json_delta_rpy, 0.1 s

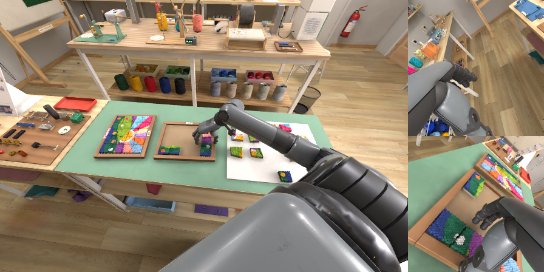R 503 -287 36, 0 0 -100, 57 82 0, 68, tips 16 4 124, 27 89 125, 6 88 125, -13 40 66. L 483 477 309, 0 1 -100, -39 -92 0, 96, tips 17 13 122, 29 -106 123, 6 -107 125, -18 -107 121. Base. Head -31 50. Camera 116 -40 631, 54 -33 -77, -52 -85 0

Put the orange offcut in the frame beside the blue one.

{"right": {"position": {"x": 0.0, "y": 0.0, "z": 3.7}, "grip": 0.70}}
